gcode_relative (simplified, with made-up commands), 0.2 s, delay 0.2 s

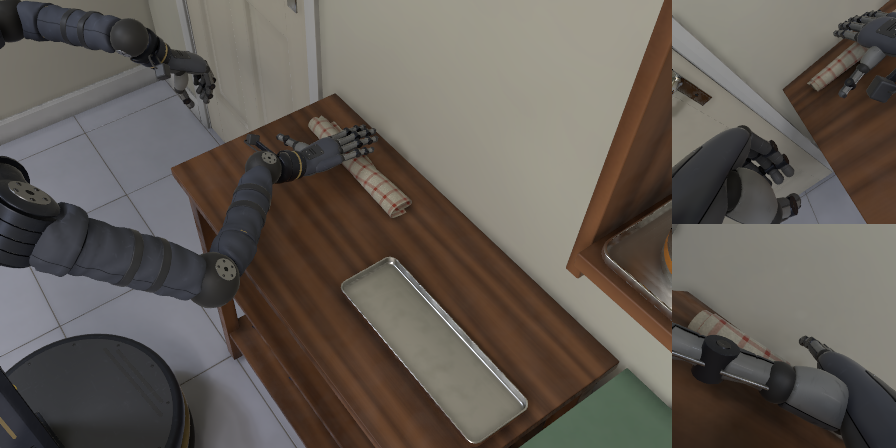R 727 -201 795, 51 -9 -86, 84 -15 51, 96, tips 122 2 32, 26 144 96, 4 153 102, -17 145 97, -40 123 85. L 568 77 915, 0 0 -100, -98 18 0, 18, tips 15 -30 125, 21 -64 126, 4 -64 126, -12 -64 122, -27 -66 109. Base. Camera -47 -1044 1955, 43 48 -76, 73 -69 -2

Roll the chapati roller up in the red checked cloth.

T1 G91 G1 X-5.1 Y1.1 Z0.4
T2 G91 G1 X0.0 Y0.0 Z0.0 A0.0 B0.0 C0.0 S18.6
